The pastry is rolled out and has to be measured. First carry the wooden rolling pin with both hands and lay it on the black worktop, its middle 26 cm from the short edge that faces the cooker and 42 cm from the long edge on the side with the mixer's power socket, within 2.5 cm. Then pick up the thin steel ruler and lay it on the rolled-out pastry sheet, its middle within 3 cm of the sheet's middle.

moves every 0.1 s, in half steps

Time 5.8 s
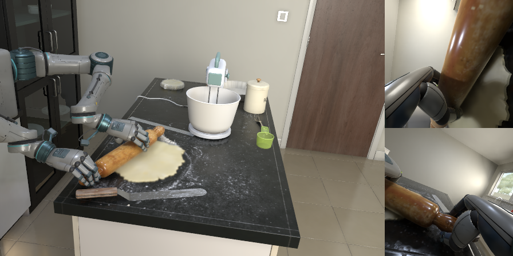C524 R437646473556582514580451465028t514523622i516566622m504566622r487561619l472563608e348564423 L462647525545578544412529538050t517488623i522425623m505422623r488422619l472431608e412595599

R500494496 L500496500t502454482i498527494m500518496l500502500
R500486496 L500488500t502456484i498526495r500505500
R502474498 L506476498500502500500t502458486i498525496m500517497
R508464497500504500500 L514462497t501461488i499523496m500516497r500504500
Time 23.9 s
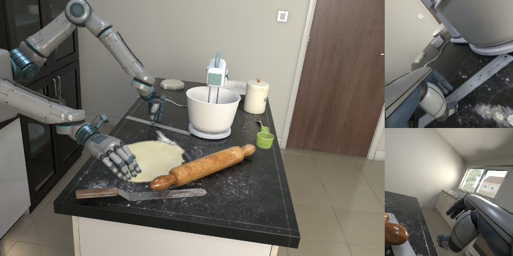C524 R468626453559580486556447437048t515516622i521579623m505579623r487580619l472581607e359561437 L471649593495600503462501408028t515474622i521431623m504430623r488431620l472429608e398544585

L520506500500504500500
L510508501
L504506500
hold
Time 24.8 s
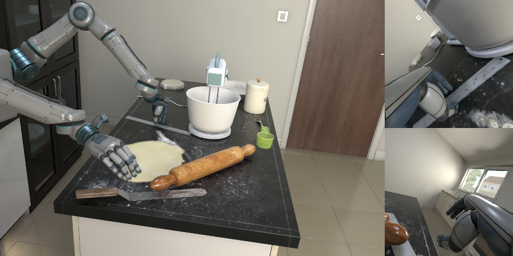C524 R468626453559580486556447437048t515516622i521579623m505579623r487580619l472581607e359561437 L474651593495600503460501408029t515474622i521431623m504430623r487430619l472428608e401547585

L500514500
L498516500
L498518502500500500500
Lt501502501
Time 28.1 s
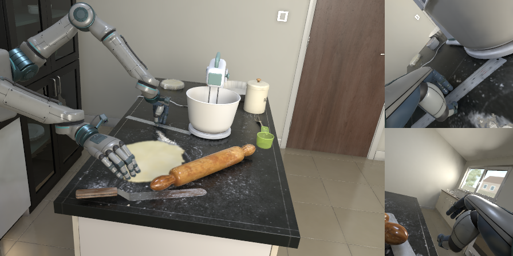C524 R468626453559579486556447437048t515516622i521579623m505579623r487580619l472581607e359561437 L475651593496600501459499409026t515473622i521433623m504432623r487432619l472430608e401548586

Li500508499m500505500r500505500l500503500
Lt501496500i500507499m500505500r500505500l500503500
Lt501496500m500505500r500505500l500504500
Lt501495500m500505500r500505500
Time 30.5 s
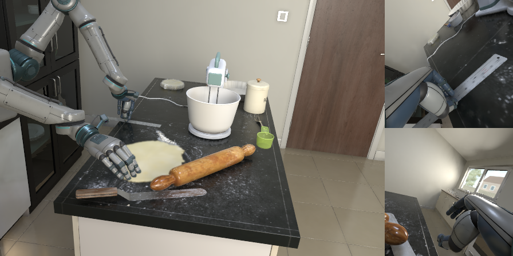C524 R468626453559580486556447437048t515516622i521579623m505579623r487580619l472581607e359561437 L438651599496600500478499402009t518468622i521448620m504440623r487448619l472446607e384535591

hold
hold
L496498502t498494498i500499500
L492494503t498500499i500492502m500498500r499492501l499493501e493490489
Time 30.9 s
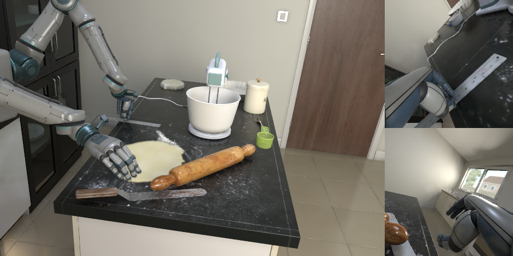C524 R468627453559580486556447437048t515516622i521579623m505579623r487580619l472581607e359561437 L438650599495600500479499402004t516464620i521447620m504442623r487448620l472446607e383535591

L492486503t499512501i500481503m500487500r499480502l498482501e488484479
L490478501504500500500t499520502i500476503m500481501r500477501l499478500e484480473
L488472497514500497500i500481501m500486500r501479499l500483499e491478445
L486476495526498494500m500491499r501490498l501490499e501478416
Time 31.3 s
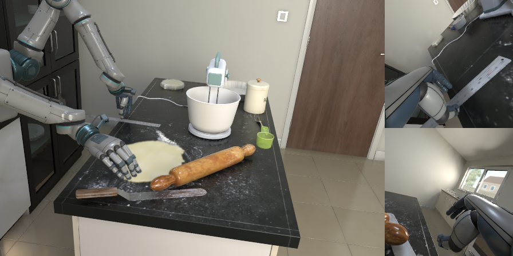C524 R468626453559580485556447437048t515516622i521579623m505579623r487580619l472581607e359561437 L435646600496600507479506402043t515482622i521423623m504425623r487423620l471424607e381530583

L481482491531498491500r500495499l502495499e509486411
L477488492531500491500m500497500l502498500e509494419
L473494494531500491500r500499500l501498500
L471498494533498491500
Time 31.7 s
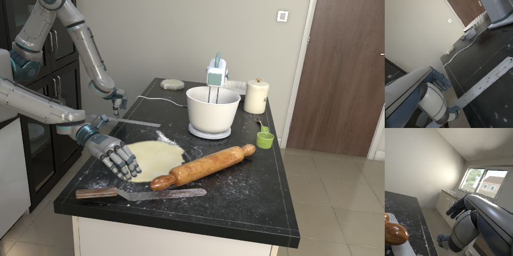C524 R468626453559580486556447437048t515516622i521579623m505579623r487580619l472581607e359561437 L430643599503595531481531407048t515484622i521421623m504421623r487420620l473420607e383529565

L471504494533498491500l500498500
L473512492531498491500
L479518494531498491500
L484526497531498491500
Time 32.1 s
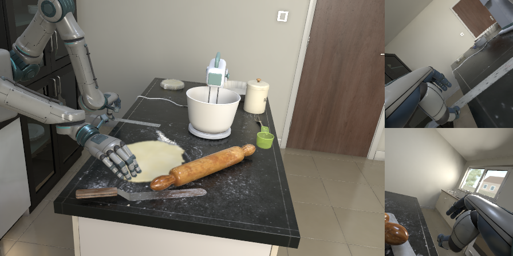C524 R468626453559580486556447437048t515516622i521579623m505579623r487580619l472581607e359561437 L425645599508584553485554417048t515484622i521421623m504421623r487420620l473419607e390536549

L492534503524500494500
L499536512514500497500
L504528524
L504518530
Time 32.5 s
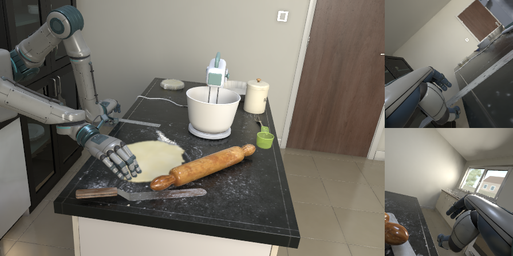C524 R469627453559580486556447437048t515516622i521579623m505579623r487580619l472581607e359561437 L425652602510579560486561422048t515484622i521421623m504421623r487420620l473419607e399547542

L504508528500500500500
L504504520
L501502510
hold
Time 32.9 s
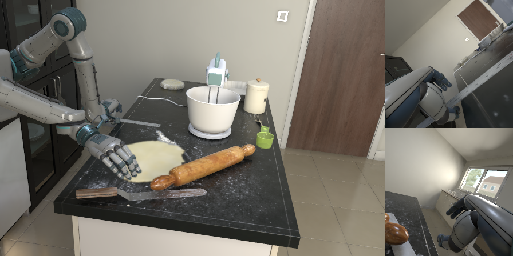C524 R468627453559580486556447437048t515516622i521579623m505579623r487580619l472581607e359561437 L426653606510579560486561422048t515484622i521421623m504421623r487420620l473419607e401548544

hold
hold
L500498498t500488500i500512500m500512500r500512500l500512501
L500496494
L499496492t500488500i500512500m500513500r500513500l500511501
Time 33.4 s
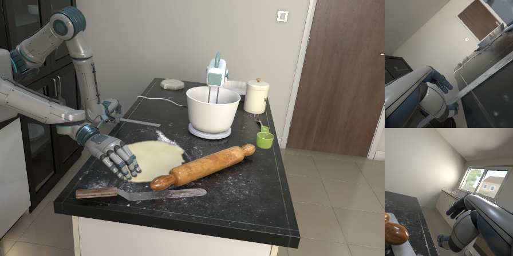C524 R468627453559580486556447437048t515516622i521579623m505579623r487580619l472581607e359561437 L426652605510579560486561422028t515475622i521431623m504431623r487431620l473429608e401548544

L499496492t500499499i500500499m500499500r500504500l500503500
L499496492t501488495i500504499m500500499
L500498494t503475488i500512496m500503497
L500498496t505466482i499519495m500509496
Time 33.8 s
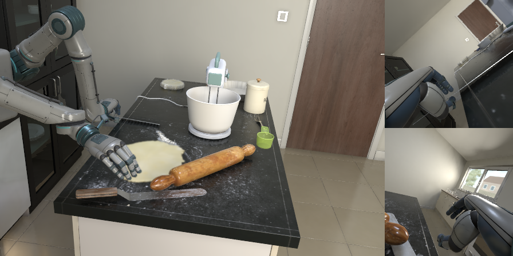C524 R468627453559580486556447437048t515516622i521579623m505579623r487580619l472581607e359561437 L425652604510579561486561422006t517458616i521440621m504434621r487433620l473431608e400547543

L500498494t504476487
L500498494t502485493i499515495m500510498r500505500l500506500
L500498494t501489496i500519494m500508499r500506500l500507500
Lm501508499r500507500l500508500
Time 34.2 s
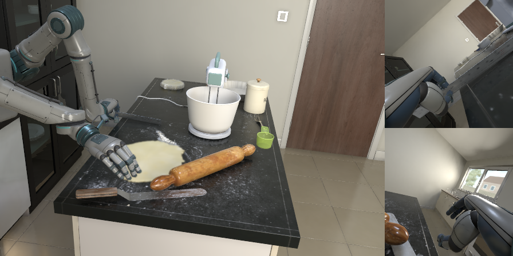C524 R468627453559580486556447437048t515516622i521579623m505579623r487580619l472581607e359561437 L425651602510579561486561422000t517451614i522442621m504441621r487438620l473436608e399547543

Lt501491497i500514496r500506500l500506500
Lt499496500i498509498m500503500r500505500
Lt498502502i498505498m500501500l501500500
Lt498501501i499508498l500501500
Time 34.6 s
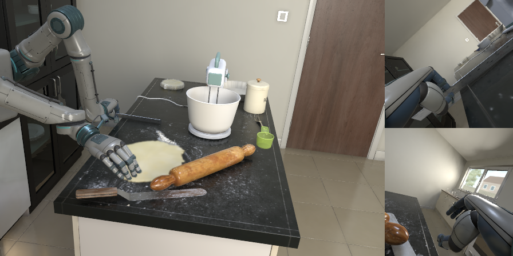C524 R468627453559580486556447437048t515516622i521579623m505579623r487580619l472581607e359561437 L425651602510579561486561422000t517456618i521444622m504442621r487443620l473440608e399547543

L500498498t501487493i499513495m500504498
L500496496t503475484i499516493m500507496l500502500
L500494496m500507497l500502500
L500490498500502498500t504473484i498519492m500509497r501508497l500503500
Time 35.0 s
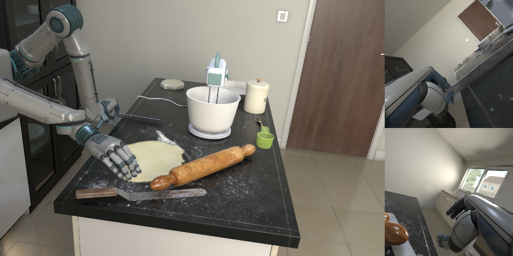C524 R468627453559580486556447437048t515516622i521579623m505579623r487580619l472581607e359561437 L425650602510579560486561422000t517454617i523444621m504444620r487443620l473441608e399546543

L502486496t503474485
L502482494500504500500m501509497l500503500
L505480490502508502500t503474484i498522491r501504498l500502500
L507480487502508502500
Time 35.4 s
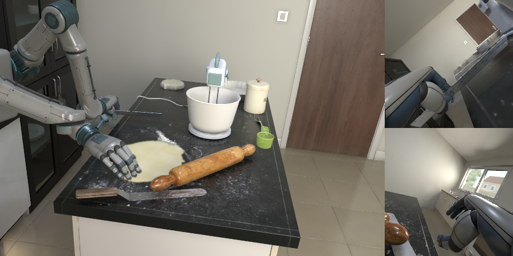C524 R468627453559580486556447437048t515516622i521579623m505579623r487580619l472581607e359561437 L426646600513579560482562423000t517454618i521444621m505445621r488447619l473445607e395543542

L505488490500506502500t504474482r500502499l500502500
hold
hold
hold
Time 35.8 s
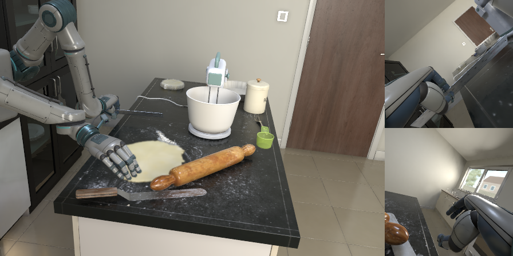C524 R468627453559580486556447437048t515516622i521579623m505579623r487580619l472581607e359561437 L427645599513579560480562424000t517454618i520444621m505445621r488447619l473446607e394541542

L503494492500504500500
L509488483500510502500r500501500
L514482475502516502500
L517482466502520504500
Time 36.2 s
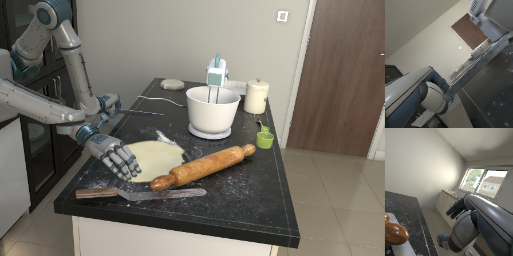C524 R468627453559580486556447437048t515516622i521579623m505579623r487580619l472581607e359561437 L429643595518578559473562426000t517454618i520444621m505445621r487447619l473446607e391540540

L521482460500524504500
L526482454500530504500
L528484450502532502500
L530486447502532502500t504473481e475490490
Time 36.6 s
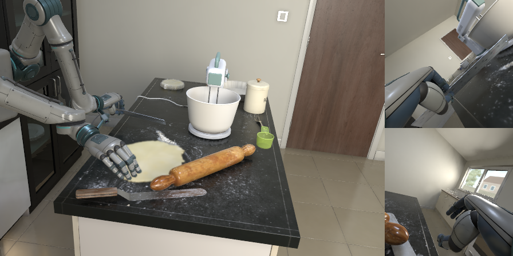C524 R468627453559580486556447437048t515516622i521579623m505579623r487580619l472581607e359561437 L435639585528578555456562435000t517454618i520444621m505445621r487447619l473446607e384537537

L532488447502534502500e484488503
L532490447500534500500e486490503
L532492447500534500500
L534494447500534498500e492494503
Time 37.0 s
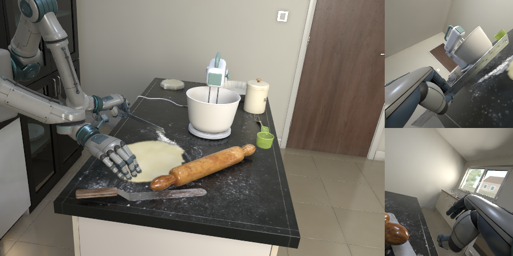C524 R468627453559580486556447437048t515516622i521579623m505579623r487580619l472581607e359561437 L443637573541578547440562449000t517454618i520444621m505445621r487447619l473446607e380535536

L534496447500532498500e503494516
L534498449500532500500
L536498447500534500500
L536498445500534498500
